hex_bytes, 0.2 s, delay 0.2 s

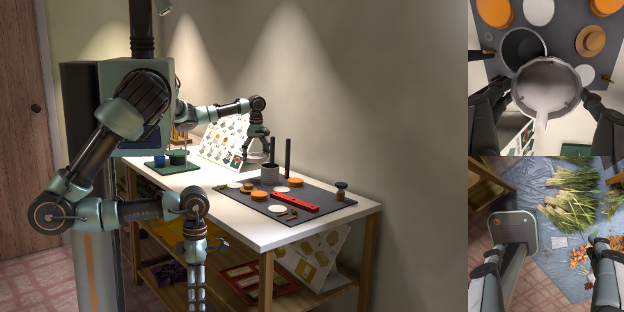R -92 601 887, 1 100 -6, 11 -6 -99, 126, tips 0 -75 146, 12 74 147, -12 74 147. L 99 475 1716, 0 100 0, -81 0 -59, 101, tips 0 61 146, 12 -57 147, -12 -57 147. Base. Camera 1426, 0 27 96, 100 -1 0

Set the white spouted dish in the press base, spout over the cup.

7FD7FB7FE8008008000008008008008008008008008008008008008008008008005228008008008008008008008008008007F4955
